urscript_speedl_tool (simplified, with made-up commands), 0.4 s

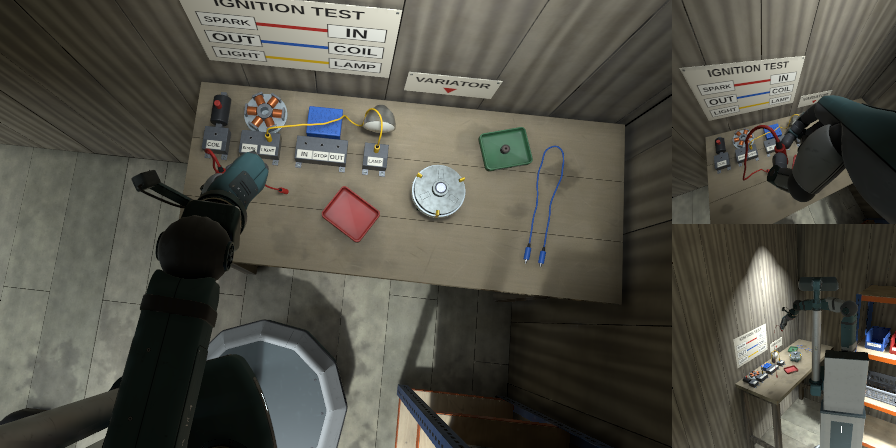R -169 753 205, -45 86 25, 74 20 64, 2, tips 18 33 108, 19 56 107, 6 45 63. Base. Camera 1222, -1 98 17, 100 1 0

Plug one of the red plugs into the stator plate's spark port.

speedl(in_tool([-0.224, 0.155, 0.089, -0.33, 0.22, 0.25]), a=5)
rq_move(255)
set_thumb([0.000, -0.002, -0.002])
set_index([0.000, 0.000, 0.003])
set_middle([0.000, 0.000, 0.000])
set_base([0.000, 0.000, 0.000])
